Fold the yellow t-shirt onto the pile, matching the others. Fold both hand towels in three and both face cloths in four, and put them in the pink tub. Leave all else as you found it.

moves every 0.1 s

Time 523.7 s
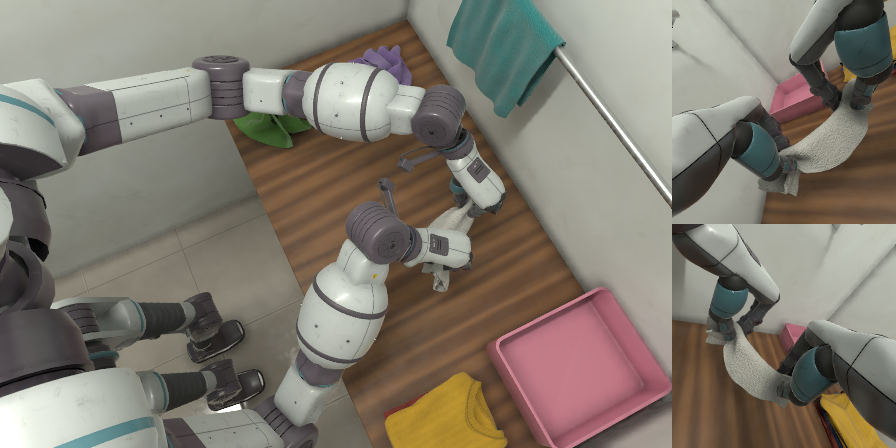C571 R552734316515599504598486483008t517538653i528565655m506568655e471745232 L572734345517599498426514566005t527464654i530437655m507439655e440706399

R500500500499502500500 L504499503
hold
L501499502501500499500
hold
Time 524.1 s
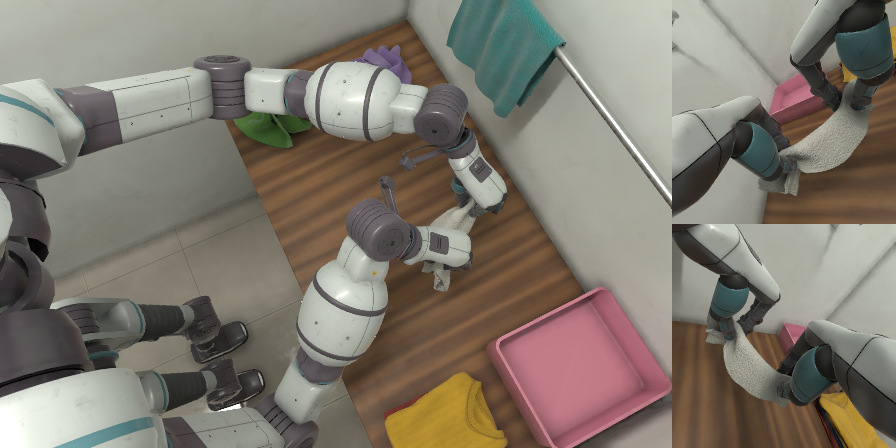C571 R552734316515599503597486483008t517538653i528565655m506568655e471745233 L572734345517599498427514567005t527464654i530437655m507439655e441705399

hold
B502498496
B507493486
B514485471
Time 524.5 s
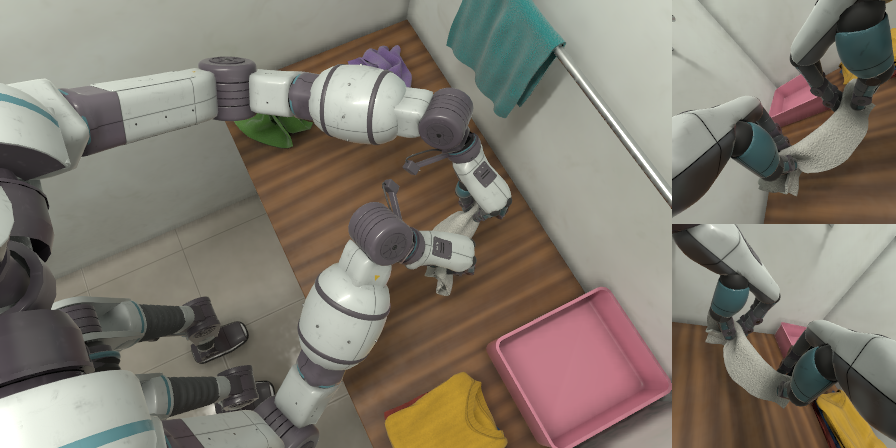C571 R554733313516599503597485481008t517538653i528565655m506568655e472745231 L574734343517599498428514568005t527464654i530437655m507439655e444705397

B521477457
Lm500511494 B527470445
B531466438
B531465436
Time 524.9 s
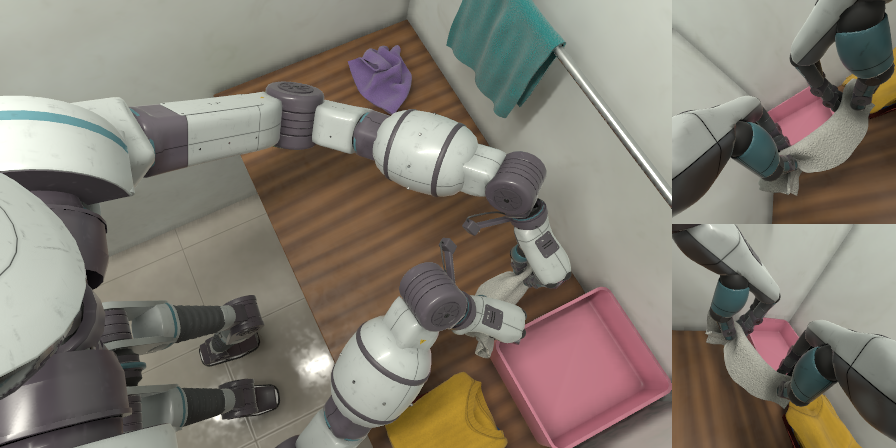C571 R573734282515599500593486467008t516538653i528565655m506568655e479745213 L597734308516599495439514578005t528464654i530437655m506439655e476705382

Lt498462486 B530467439
Rt509537487 B527470445
B522476454
B515483467
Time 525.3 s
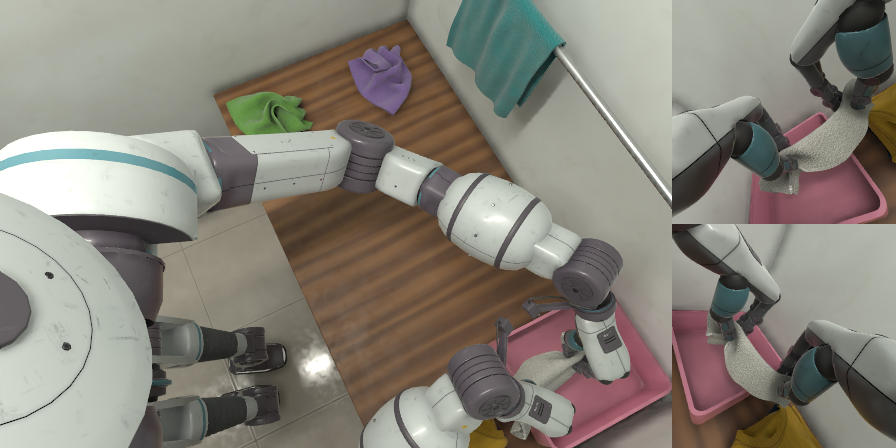C571 R589734241515599498586486451008t515538653i528565655m506568655e484745193 L617735263515599493453513588005t528463654i530437655m506440655e508705359

B508491483
hold
hold
hold
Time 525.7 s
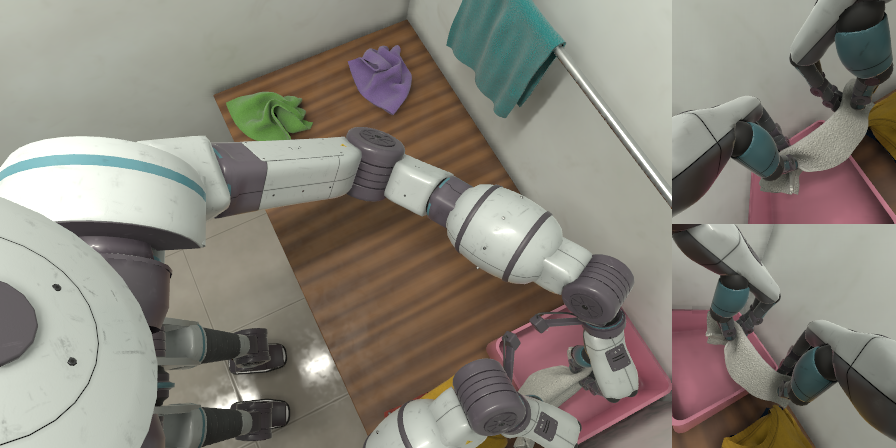C571 R589734238515599498585486450008t515538653i528565655m506568655e484745189 L618734259515599493455513588005t528463654i530437655m506440655e514705355

hold
hold
hold
hold
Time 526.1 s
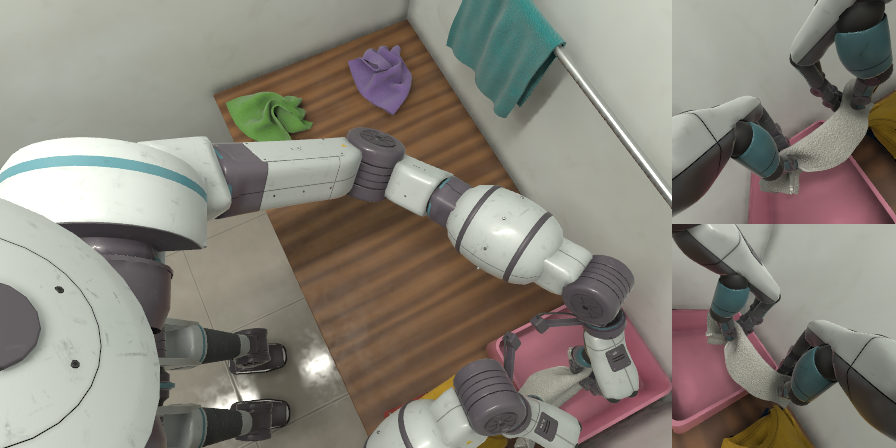C571 R589734238515599498585486449008t515538653i528565655m506568655e484745189 L618734259515599493455513588005t528463654i530437655m506440655e514705355

hold
R500500501500500500500 L500500501500500500500
R500500500 L500500500
hold
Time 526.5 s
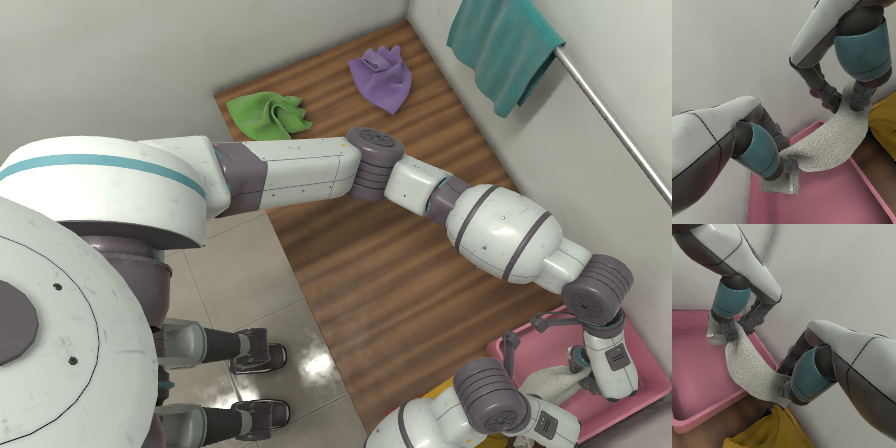C571 R589734238515599498585486450008t515538653i528565655m506568655e484745189 L617734259515599492455513588005t528463654i530437655m506440655e514705355

Ri500476490
hold
Rm500485493
Rt509538486i499477489
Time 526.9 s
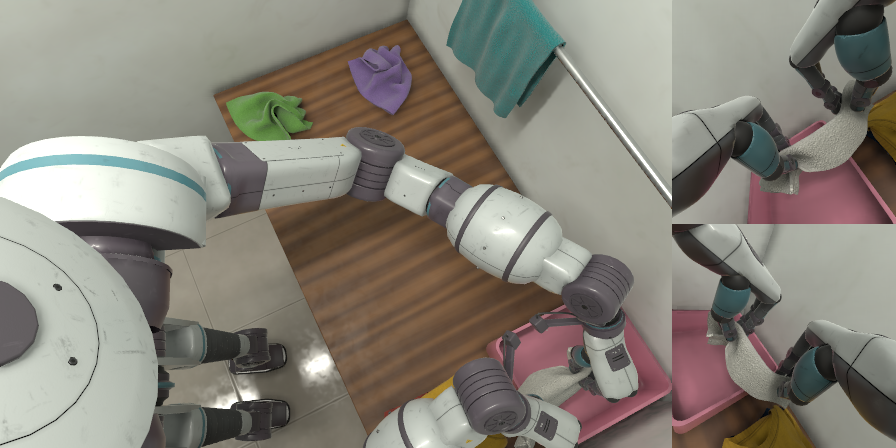C571 R589734238515599498585486450008t515537654i530563655m505568655e484745189 L617734259515599492455513588005t528463654i530437655m506440655e514705355

hold
hold
Rt510539486
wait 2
R506500505500501500500 L509500504500502499500
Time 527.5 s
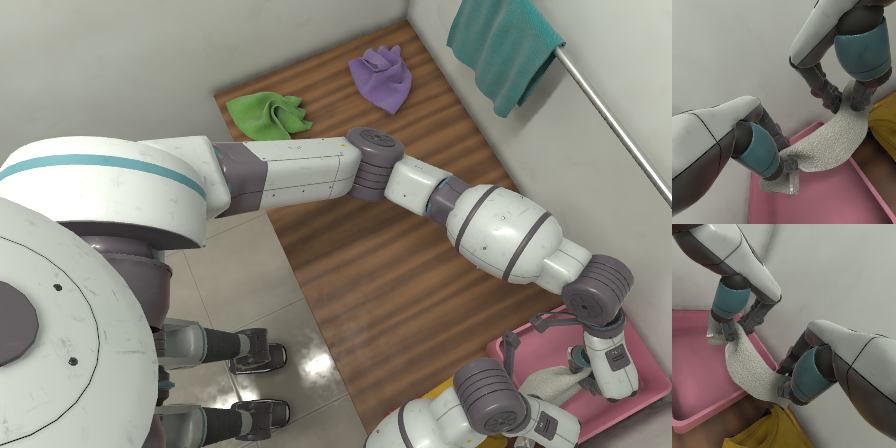C571 R589734238515599498585486450008t515538654i529564655m504568655e484745189 L617734259515599492455513588005t528463654i530437655m506440655e514705355

R513500510500503500500 L517500508500504499500
R518500513500504500500 L522500511501504498500
R518501513500504500500 L523501511501504498500
R517501513500504500500 L522501511500504498500
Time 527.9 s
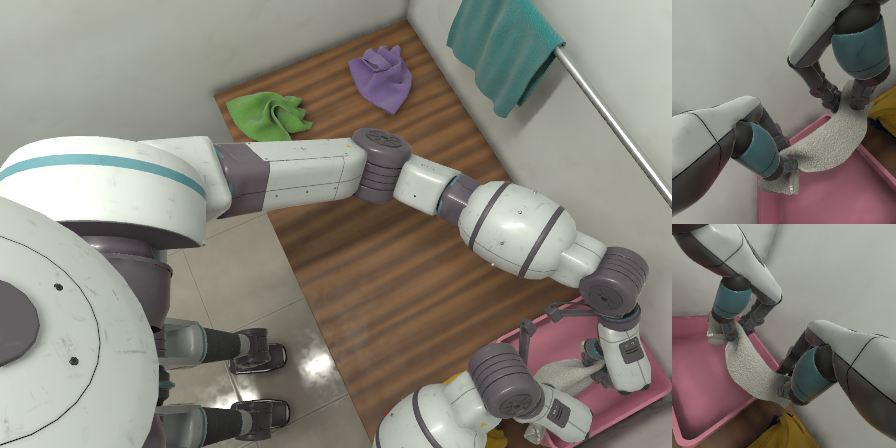C571 R596734243515599497583486446008t515538654i529564655m504568655e489743196 L625734262516598492460514591005t528463654i530437655m506440655e517703352

R517500512500504500500 L522500511500505498500
R517500513501504500500 L522500510501505498500
R517501512501503499500e513493512 L522501509501504498500
R516504511500503499500 L521503509501504498500
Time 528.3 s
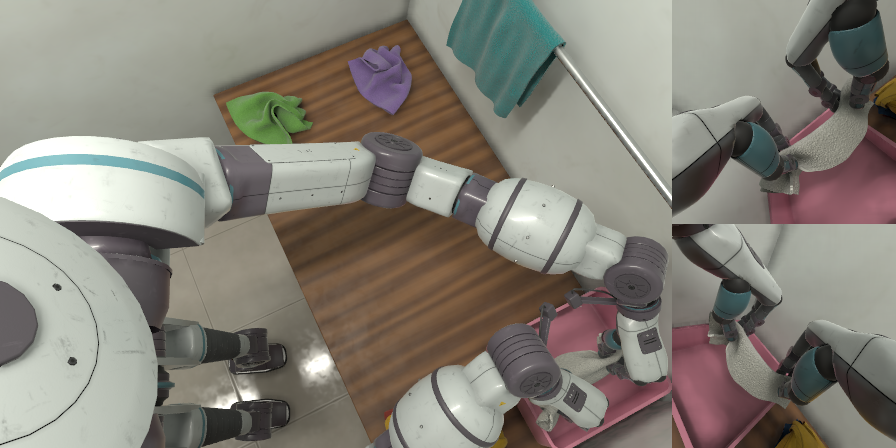C571 R603735249515599497580486441008t514538654i529564655m504568655e495741203 L633735266517598491466514593004t529463654i530437655m506440655e521699348

R515506509500503499500 L520505508501503498500
R512510509501502500500 L517509507501503498500
R511513508501502500500 L515513507501503498500
R510516507501502499500 L514515506500503498500
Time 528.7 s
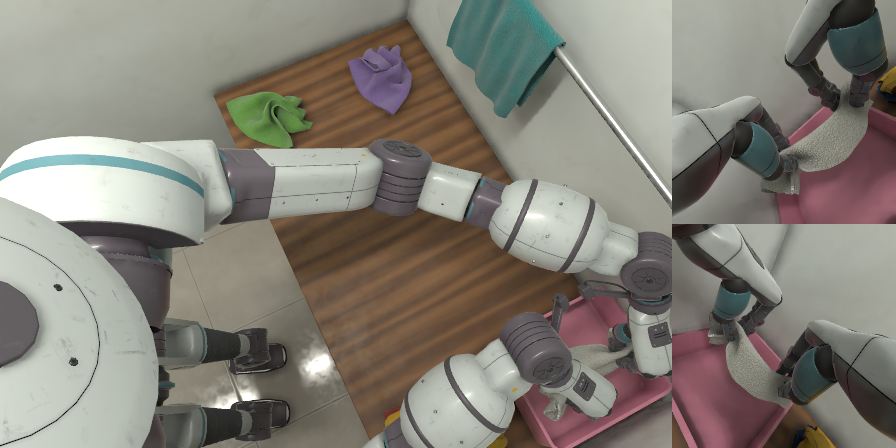C571 R610739252515599497577486438008t514538654i529564655m504568655e497739207 L640739268518598491471514595004t529463654i530437655m506440654e525697344

R508516506 L513515504500502498500
R504511503 L508511503
L504503502
L502499502
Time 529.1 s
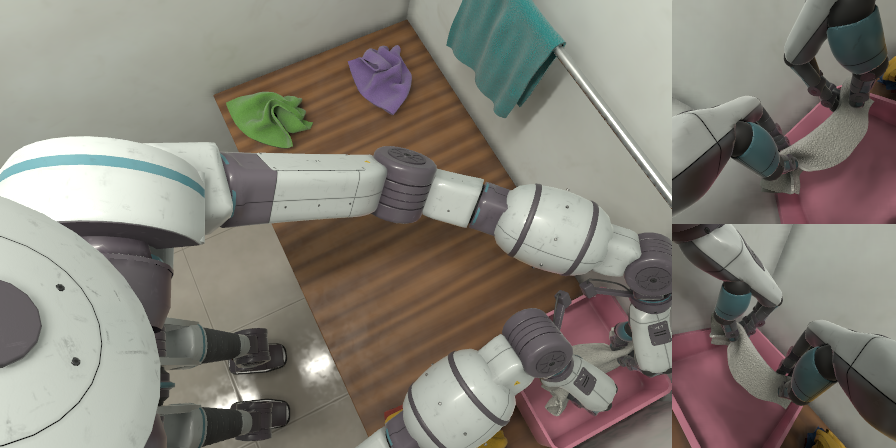C571 R613743254517599498577486437008t514538654i529564655m504568655e497739209 L644743269518598491472514595004t529463654i530437655m506440654e526697340

hold
hold
hold
hold
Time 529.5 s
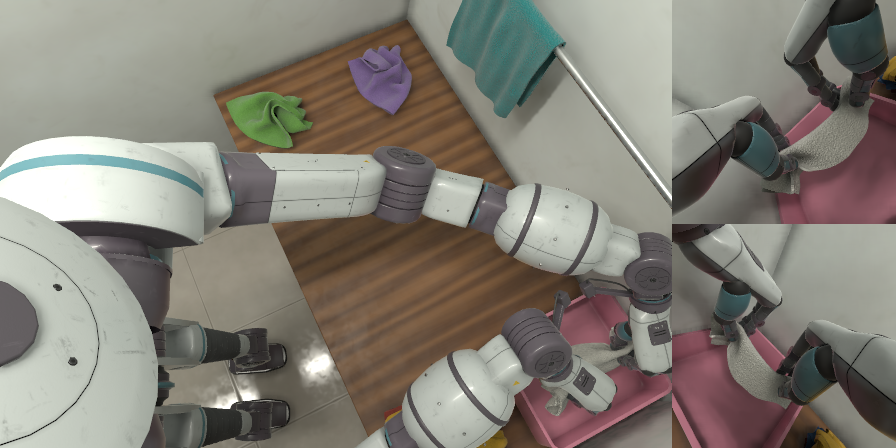C571 R612743254517599498577485437008t514538654i529564655m504568655e497739209 L643743269519598491472514595004t529463654i530437655m506440654e526697340

R498501499 L502500501
R499505497500501500500 L502504498500501499500
R501509494 L503508495499501500500
R502512493499500499500 L503511494498501500500
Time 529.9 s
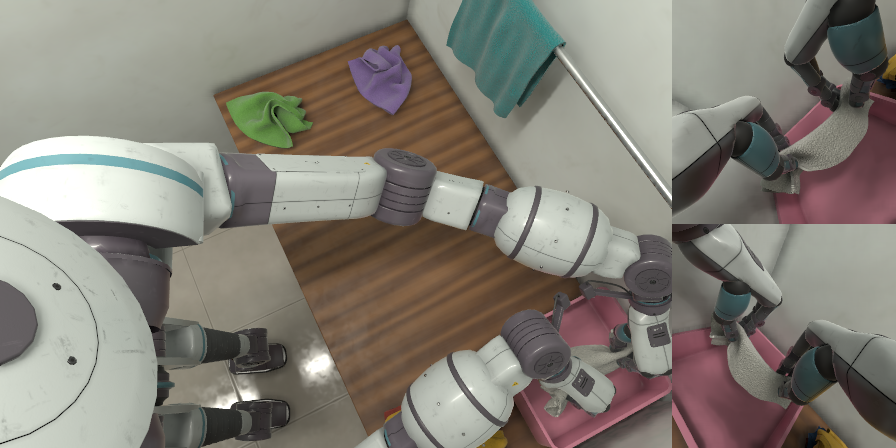C571 R613745253517599497576485437008t514538654i529564655m504568655e496740208 L644745268518598490473515595004t529463654i530437655m506440654e526697339

R503512493 L504511494
R502512493499500499500e497502491 L503513494499501499500
R502512494 L503512494499501499500
R501514494 L502513495499501500500
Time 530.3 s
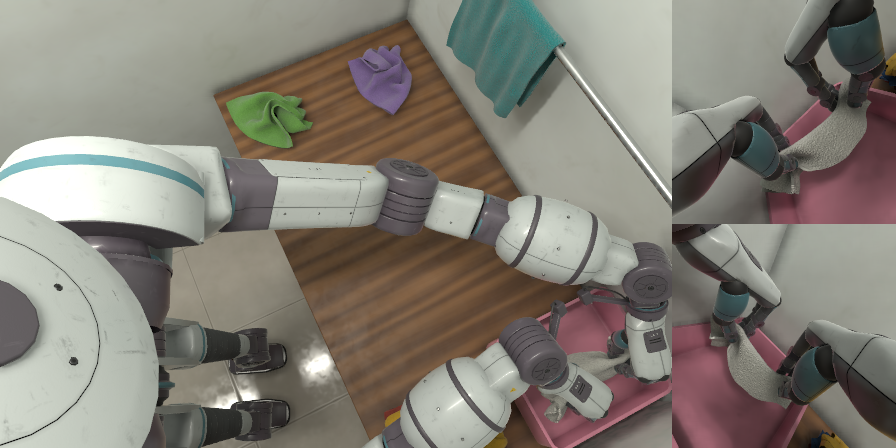C571 R614750250519598496576483437008t514538654i529564655m504568656e495740205 L645750266518598488474517595004t529463654i530437655m506440654e527698334

R501515495e500500487 L502514495499501500500
R501516495e505497480 L502515495
R502516495500500499500e503498483 L503516496500501499500
R501517496e499500490 L503517497
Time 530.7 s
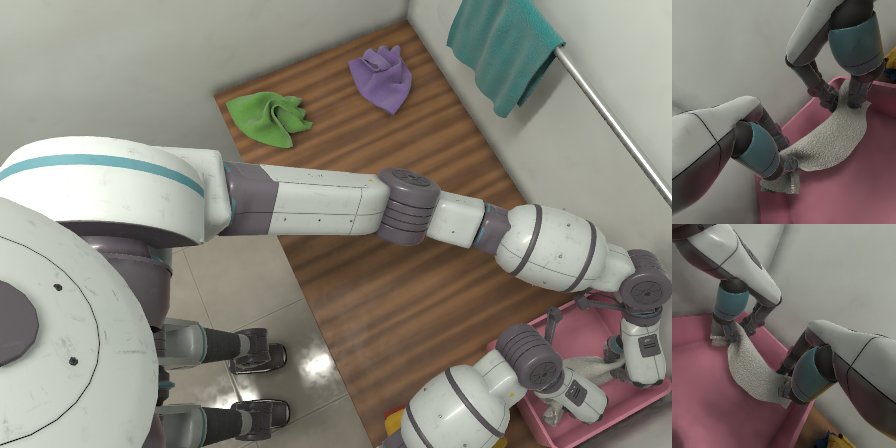C571 R615757248519598496576482437008t514538654i529564655m504568656e496740200 L646757263518598487475518595004t529463654i530437655m506440654e527699330

R500518497500500500500m503485493e501499488 L502517497500501499500
R500518498e504497485 L501517498
R500517498e503498489 L501517499501501500500
R499517499501500501500e499500496 L500517501
